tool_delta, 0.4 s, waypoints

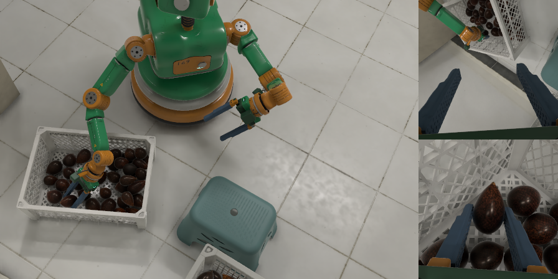R -388 1543 520, -56 71 -43, -61 1 79, 42. L 106 1213 657, -78 59 -20, 62 70 -36, 80. Camera 1596, 6 89 45, 100 -7 0

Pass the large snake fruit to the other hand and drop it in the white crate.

R497501505500500500498 L500500500500500500500
